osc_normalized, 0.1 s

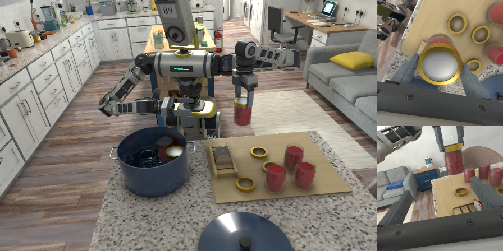R 332 91 1131, -16 99 0, 99 16 1, 103. L 348 322 1178, 0 1 -100, 80 61 1, 72. Base. Camera 1315 364 1664, -82 -24 -53, -24 97 -7

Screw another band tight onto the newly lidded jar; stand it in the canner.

[0.028, 0.151, 0.000, 0.000, 0.000, 0.000, -0.88, -0.014, -0.136, 0.013, 0.009, -0.002, 0.116, -0.12, 0.000, 0.000, 0.000]
